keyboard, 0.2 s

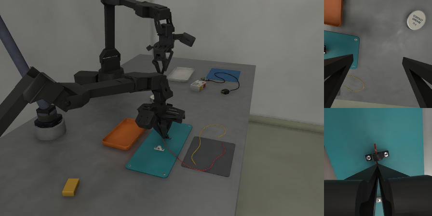R 5 469 720, 9 99 6, 88 -5 -47, 0. L 6 313 921, 2 100 2, 22 -2 97, 66. Camera 1343, 0 45 89, 100 0 0

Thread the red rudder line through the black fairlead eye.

R> w1
